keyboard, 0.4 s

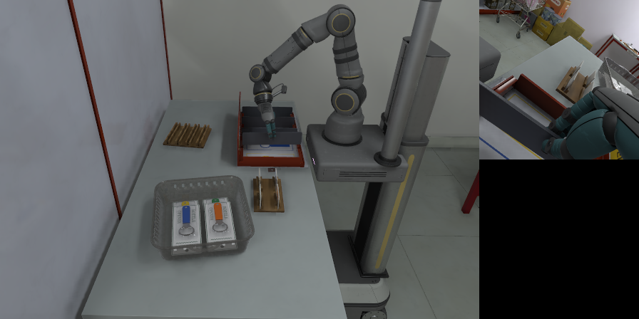R 119 654 1140, 19 98 -3, -4 -3 -100, 0, tips 12 31 105, 20 43 106, 6 44 105. Base. Camera 731, 0 55 83, 100 0 0

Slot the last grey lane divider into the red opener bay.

> a3 f4 i1 e2
